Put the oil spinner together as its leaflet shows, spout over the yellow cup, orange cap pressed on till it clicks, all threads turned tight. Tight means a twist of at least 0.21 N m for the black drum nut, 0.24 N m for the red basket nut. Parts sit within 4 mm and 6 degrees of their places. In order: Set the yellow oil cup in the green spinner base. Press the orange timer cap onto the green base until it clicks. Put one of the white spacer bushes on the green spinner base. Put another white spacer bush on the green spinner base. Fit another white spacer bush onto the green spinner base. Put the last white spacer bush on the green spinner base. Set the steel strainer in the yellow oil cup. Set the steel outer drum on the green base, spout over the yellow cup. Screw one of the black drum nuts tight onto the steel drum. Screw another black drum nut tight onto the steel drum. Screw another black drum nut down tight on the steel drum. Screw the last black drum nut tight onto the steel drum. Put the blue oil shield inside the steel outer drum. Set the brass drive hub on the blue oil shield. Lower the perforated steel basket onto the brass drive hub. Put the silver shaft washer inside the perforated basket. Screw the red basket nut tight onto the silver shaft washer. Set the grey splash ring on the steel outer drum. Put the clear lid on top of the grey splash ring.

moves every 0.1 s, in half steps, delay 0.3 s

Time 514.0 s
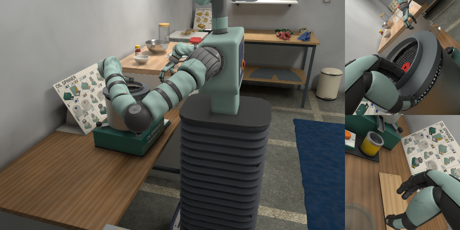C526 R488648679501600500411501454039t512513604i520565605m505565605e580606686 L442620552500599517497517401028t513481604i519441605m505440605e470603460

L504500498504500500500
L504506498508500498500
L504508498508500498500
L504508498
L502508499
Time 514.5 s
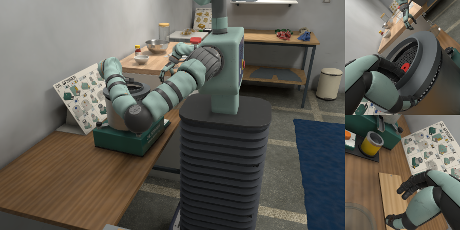C526 R488648679501600500411501454039t512513604i520565605m505565605e580606686 L443620552500598518497518402028t513481604i519441605m505440605e471604460

L502508499
L504508498
L504508498
L502508499
L502508499
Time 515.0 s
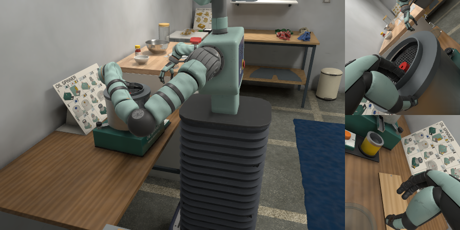C526 R488648679501600500411501454039t512513604i520565605m505565605e580606686 L443623552501598521497521402028t513481604i519441605m505440605e473607460

L502506499
hold
hold
hold
L502498499t502474491i499514496m499514495
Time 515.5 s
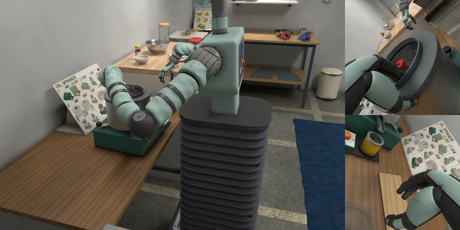C526 R488648679501600500411501454039t512513604i520565605m505565605e580606686 L443626552501598521497521402028t513481604i519441605m505440605e474609460

Lt500490498i500505499m500505499
Lt500501500i500499500m500499500
Lt500501500i500499500
Lt500501500i500498500m500498500
Lt500501500i500498500m500498500
Lt500505500i500495500m500495500
Lt500510500i500492500m500492500
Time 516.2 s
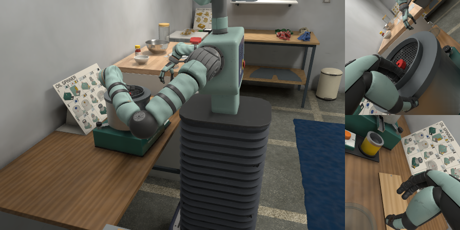C526 R488648679501600500411501454039t512513604i520565605m505565605e580606686 L443627552501598521497521402033t513483604i519439605m505439606e474609460

Lt500507500i500495500m500495500
Lt500503500
Lt500499500
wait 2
R510510501t500499500i500501500m500502500 L502478495
R522528506 L499460487
R534546511 L497460461
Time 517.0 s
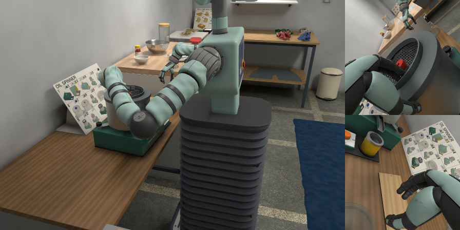C526 R488648679501600500411501454039t512513604i520565605m505565605e580606686 L443627552501598521497522402047t513490604i519431605m505431606e474609460

R540560515500498500500 L492470431500498500500i501500500e526474460
R543564515 L489486414496488500500
R543560515501498502500 L486500407491476500500
R531548510 L485508406488472500500
R516536505 L485514406486470499500
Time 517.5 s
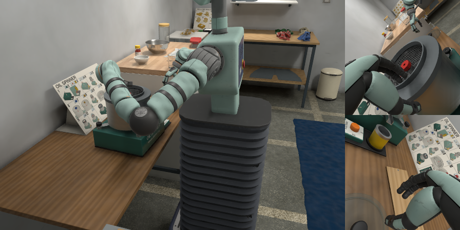C526 R493656681501600500411500454041t512512604i520566605m505567605e585610682 L442620546501598521497521402046t513490605i519431605m505431606e477603454

R508518502 L484520408485468497500e554472461
R503504501 L484522408485468497500e550480470
L485522410486470496500e546480475
L485522415488472495500
L487516432489476497500
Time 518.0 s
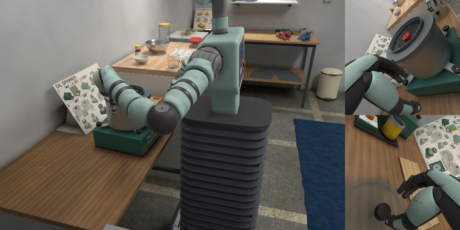C526 R501671684500600500412500453042t512512604i520566605m505567605e589616677 L437622518498599511524511403046t513490605i520431606m505431606e492594440

L492510452492482498500
L495504475
hold
L502498499498500501500
L502498499
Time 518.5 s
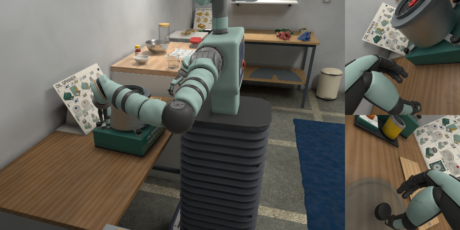C526 R501671684500600500412500453042t512512604i520566605m505567605e589616677 L433628498500600501546501411046t513490605i520431606m505431606e502590435

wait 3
R503496501
hold
hold
R500516500
R498534501499500498500
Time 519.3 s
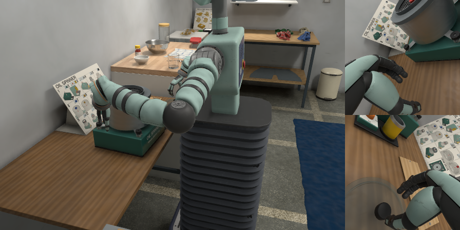C526 R501671684500600500412500453042t512512604i520566605m505567605e589616677 L433628497500600500547500412046t513490605i520431606m505431606e502590435

R498534501
R500530500t501503500i500497500m500497500
R501528497t501505500i500495500m500495500
R502524499t500505500i500495500m500495500e494520485
R502512499t500504500i500495500m500495500
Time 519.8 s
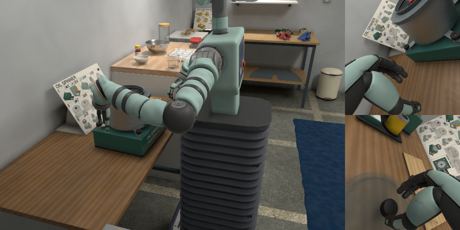C526 R501677684501600500412500453042t512512604i520566605m505567605e587619676 L433628497500600500547500412046t513490605i520431606m505431606e502590435

Rt500504500i500495500m500495500
R502498499t500504500i500495500m500495500
Rt500499500i500495500m500495500
Rt500501500i500499500m500499500
Rt501506499i499498499m500498499
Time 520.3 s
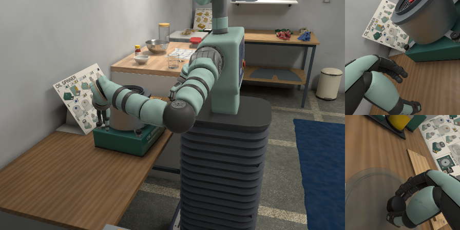C526 R501682684501600500412500453028t513518604i520558605m505559605e586622673 L433628497500600500547500412046t513490605i520431606m505431606e502590435

Rt501513497i499496498m500497498
Rt501515497i499494499m500495498
R500492500i499494499m500494498
R500472500i499493498
R502448499
R499420494m499493498
R496400489
R491394480498494501500
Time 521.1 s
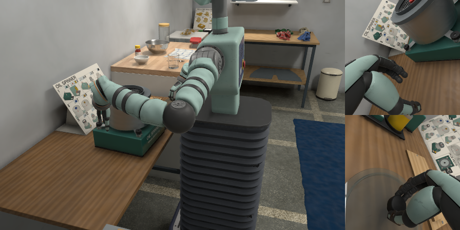C526 R501681684501600500412500453024t513520604i520557606m506557605e586621674 L433628497500600500547500412046t513490605i520431606m505431606e502590435

R485396472498490501500e493448533
R479402461500488500500e483452532
R474406453500488500500e474452532
R469410444498488501500
R465416437498488501500
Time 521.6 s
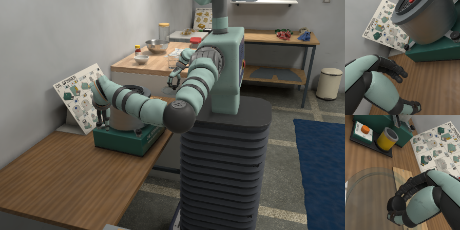C526 R499658681500600500413500450024t513520604i520556605m505557605e588607682 L433628497500600500547500412046t513490605i520431606m505431606e502590435

R461426430498488501500
R458432425498488501500
R457438421498488501500e422478520
R455444418498488501500e414492513
R454450413498488501500e403500506
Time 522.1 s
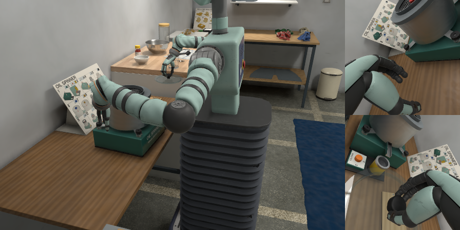C526 R489632664500600501420501440024t513520604i520556605m505557605e578594691 L433628497500600500547500412046t513490605i520431606m505431606e502590435

R453454411498488501500
R451458411498488501500
R450462409498488501500
R452468405497488504500
R454472404497488504500e391516460
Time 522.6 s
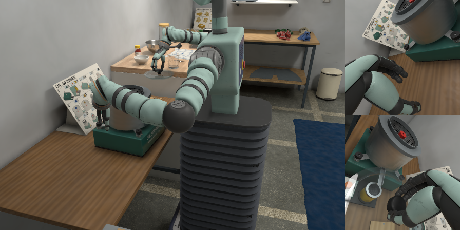C526 R477619641501600501427501431024t513520604i520556605m505557605e553591694 L433628497500600500547500412046t513490605i520431606m505431606e502590435

R454476404498488501500
R456478403498486501500
R456478403499488503500
R456478403499488503500
R455480402499488503500e416498423
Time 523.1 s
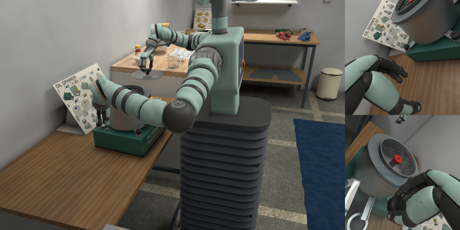C526 R463611616501600500435501424024t513520604i520556605m505557605e522593685 L433628497500600500547500412046t513490605i520431606m505431606e502590435

R456486403499488503500e424500416
R457494405498490501500t500513497i500494499e434498418
R462502414e448502422
R474514441499498503500
R488522470
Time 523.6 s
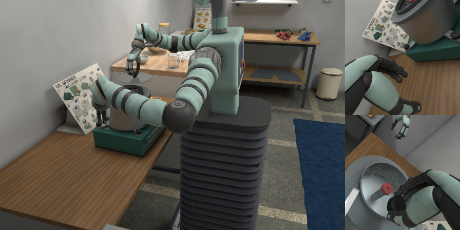C526 R450607589501600500445501417024t513520604i520556605m505557605e498590666 L433628497500600500547500412046t513490605i520431606m505431606e502590435

R497516490
hold
R503498501
hold
hold
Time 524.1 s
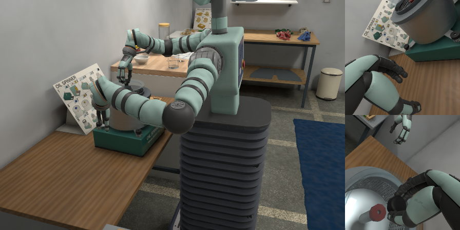C526 R443611575501600500447501415024t512520604i521556605m505557605e490593654 L433628497500600500547500412046t513490605i520431606m505431606e502590435

R502500499499500498500
R504506500500500496500
R505508502500500496500
R503508501
R503508501
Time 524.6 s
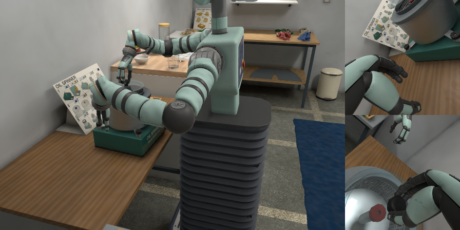C526 R443612575501600500447500415024t512520604i521556605m505557605e490593654 L433628496500600500547500412046t513490605i520431606m505431606e502590435

R503506501
R503506501
R503508501
R504508503
R504506503
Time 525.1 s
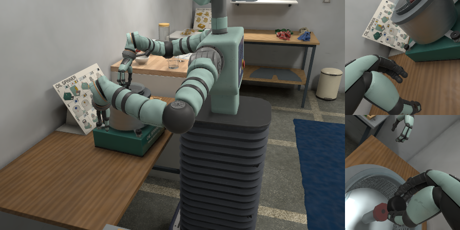C526 R443615575503600500447501415024t512520604i521556605m505557605e491595653 L433628497500600500547500412046t513490605i520431606m505431606e502590435

hold
hold
hold
hold
hold
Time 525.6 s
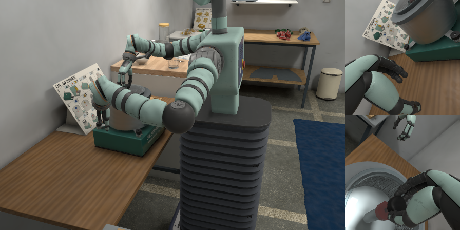C526 R444617575503600500447501415024t512520604i521556605m505557605e492596653 L433628497500600500547500412046t513490605i520431606m505431606e502590435

R504498503
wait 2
Rt501511497m501495498
Rt501504499i499498499m500498499
Rt500499500i500501500m500501500
Rt500499500
Rt500499500i500502500m500502500
Rt500498500i500503500m500502500
Rt500495500i500506500m500506500
Ri500506500m500505500
Rt500498500
hold
Rt501501500
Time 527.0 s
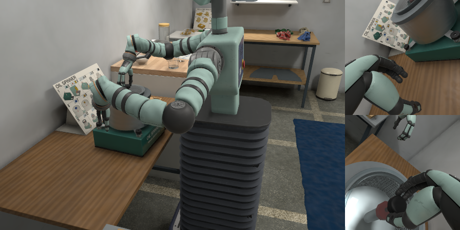C526 R444617575503600500447501415034t512515604i521562605m505562605e492596653 L433628497500600500547500412046t513490605i520431606m505431606e502590435

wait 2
R505476504
R507456512500504500500
R515458535500508500500
R522468561498512501500
R529486582498514501500e543500565
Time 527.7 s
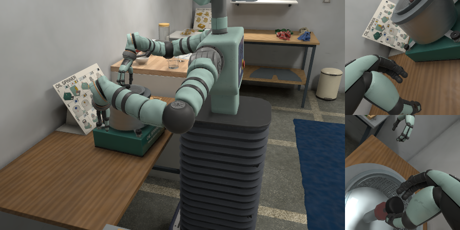C526 R444614575503600500447501415037t513515604i521564605m505564605e491595654 L433628497500600500547500412046t513490605i520431606m505431606e502590435

R536502594500516500500e556510569
R535512597502516499500e565512569
R535516597502516499500
R538520593500516500500
R540524592500516500500
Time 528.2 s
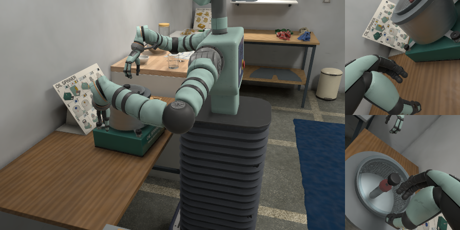C526 R451610595502600499436500423037t513515604i521565605m505564605e500592669 L433628497500600500547500412046t513490605i520431606m505431606e502590435

R542524593502516499500
R544524592502516499500e595506544
R547526590502516499500e601504538
R551526588502516499500e606494535
R553524587500516500500e606486526
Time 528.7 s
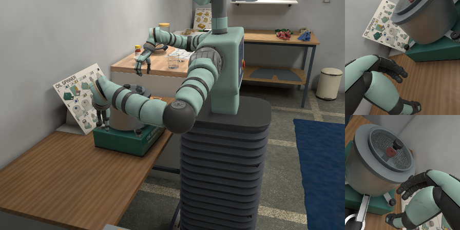C526 R461617620501600499425500434037t513515604i521565605m505564605e524594686 L433628497500600500547500412046t513490605i520431606m505431606e502590435

R552524586500516500500e606480519
R551524584503516501500e603474512
R549524580503516501500e594470505
R540520565502512499500e571478500
R530512545502506499500
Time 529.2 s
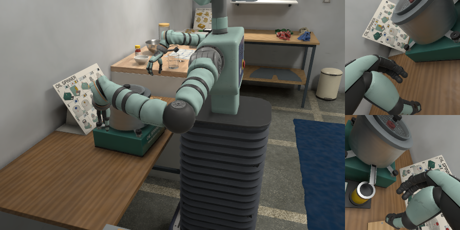C526 R474624644500600498416499446037t513515604i521565605m505564605e553592694 L433628497500600500547500412046t513490605i520431606m505431606e502590435

R515504524502504499500
R506500506
hold
hold
hold
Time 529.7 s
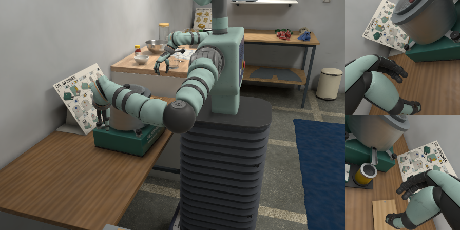C526 R482628657500600499412500453037t513515604i521565605m505564605e570587694 L433628497500600500547500412046t513490605i520431606m505431606e502590435

hold
hold
hold
hold
hold
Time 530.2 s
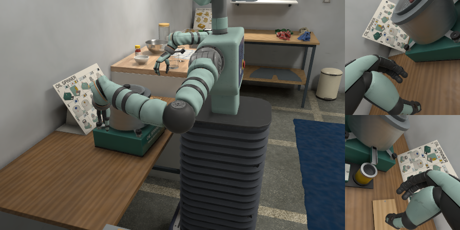C526 R482628657500600500412500453037t513515604i521565605m505564605e570587694 L433628497500600500547500412046t513490605i520431606m505431606e502590435

hold
hold
hold
hold
hold
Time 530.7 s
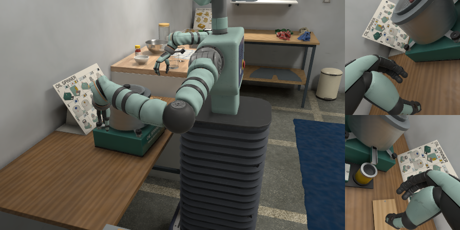C526 R482628657500600500412500453037t513515604i521565605m505564605e570587694 L433628497500600500547500412046t513490605i520431606m505431606e502590435

done
